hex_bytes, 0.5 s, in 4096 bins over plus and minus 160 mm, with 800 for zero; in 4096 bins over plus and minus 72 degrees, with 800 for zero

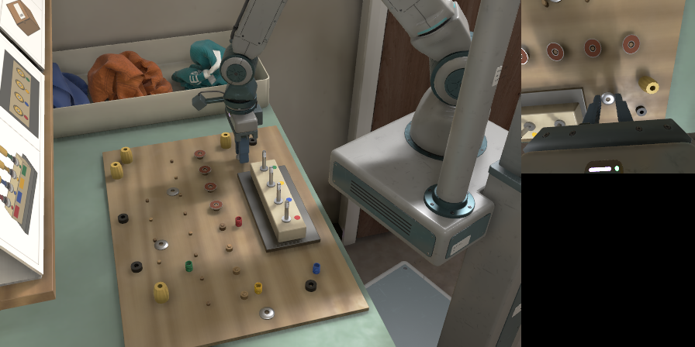R -41 830 1095, 1 100 -1, -26 1 97, 26. Base. Camera 867, 0 63 78, 100 0 0

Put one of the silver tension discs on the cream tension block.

7065013C7800800800D19800800800
